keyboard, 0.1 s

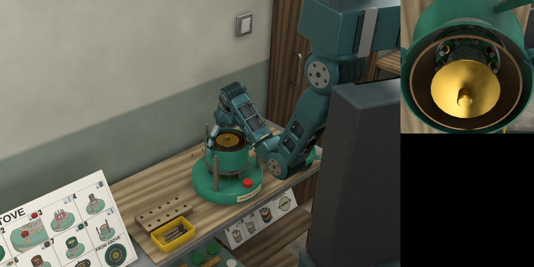R 72 811 1209, 0 100 3, 16 3 -99, 148, tips 0 -85 152, 71 41 152, -71 41 152. Base. Camera 1008, -2 54 84, 100 3 0

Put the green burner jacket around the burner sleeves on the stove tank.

> f3 x13
